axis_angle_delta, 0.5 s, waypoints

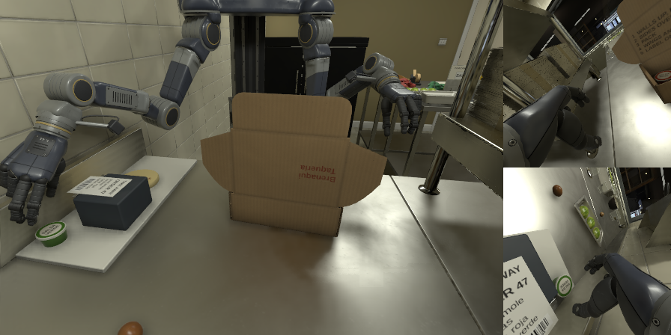R 541 -608 106, -5 -40 -91, 99 -11 0, 72, tips 15 3 124, 24 90 125, 6 90 125, -10 41 66, -21 39 60. L 527 241 166, 41 -9 -91, -89 19 -42, 72, tips 15 -4 125, 24 -90 125, 6 -90 125, -10 -40 66, -21 -39 60. Base. Camera 1059 -322 404, -85 25 -46, 28 96 0

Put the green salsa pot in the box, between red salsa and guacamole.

right position: -0.1 0.2 -7.5; gripper: 7.2; thumb: 0.0 -0.1 0.0; index: 0.0 0.0 0.0; middle: 0.0 0.0 0.0; ring: 0.0 0.0 0.0; little: 0.0 0.0 0.0
left position: 0.0 0.0 0.0; rotation: -1.00 0.04 0.01 0.1; gripper: 7.1; thumb: 0.0 0.0 0.0; index: 0.0 0.0 0.0; middle: 0.0 0.0 0.0; ring: 0.0 0.0 0.1; little: 0.0 0.0 0.0
base: 0.0 0.0 0.0
